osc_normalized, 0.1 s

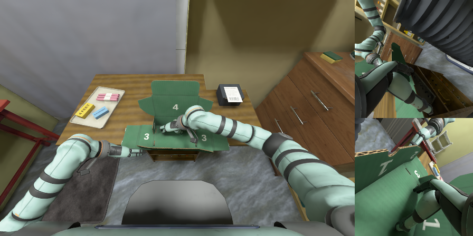R 411 28 773, 16 2 -99, 6 100 3, 81, tips 13 -10 103, 17 84 106, 4 90 105. L 304 215 780, 26 -2 -97, 0 100 -2, 81, tips 13 11 103, 18 -90 104, 3 -89 105. Base. Head 0 48. Camera 151 0 1318, 54 0 -84, 0 -100 0

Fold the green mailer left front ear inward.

[0.000, 0.000, 0.000, 0.000, 0.000, 0.000, -0.71, 0.000, 0.000, 0.000, 0.000, 0.000, 0.000, 0.000, 0.000, 0.000, 0.063, -0.011, 0.004, -0.001, 0.022, -0.018, -1.00, 0.000, 0.000, 0.000, 0.000, 0.000, 0.000, 0.000, 0.000, 0.000, 0.000, 0.000, 0.000, 0.000, 0.000]
